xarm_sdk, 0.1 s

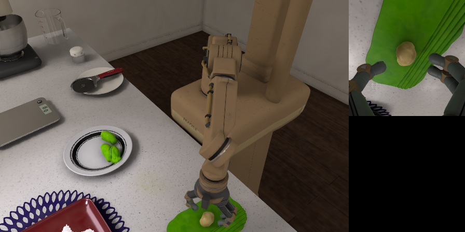R 361 302 39, 2 3 -100, -44 90 1, 53, tips 0 -34 112, 10 34 113, -10 34 113. Camera 633 530 654, -45 -60 -66, -80 60 0
arm.set_servo_cartesian([360.8, 301.5, 38.5, 179.2, 2.0, -154.0])
arm.set_gripper_position(427)
arm.move_thumb(0.0, -34.0, 111.7)
arm.move_index(9.7, 33.6, 113.2)
arm.move_middle(-9.7, 33.7, 113.0)

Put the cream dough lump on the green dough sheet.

arm.set_servo_cartesian([352.1, 293.0, 84.3, 179.3, 1.8, -154.0])
arm.set_gripper_position(438)
arm.move_thumb(0.0, -35.0, 112.3)
arm.move_index(9.7, 34.5, 113.4)
arm.move_middle(-9.7, 34.5, 113.3)
